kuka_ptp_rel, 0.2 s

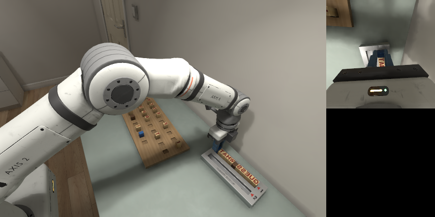R joints 4 55 66 0 58 82, 747 -44 892, 1 -1 -100, 100 9 1, 19. Torso joints 511. Base. Camera 360 -267 1417, 39 65 -65, 87 -50 1

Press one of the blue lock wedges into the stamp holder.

PTP_REL {A1 -0.03, A2 0.55, A3 -0.08, A4 -0.01, A5 -0.47, A6 0.03}
GRIP(9.0)
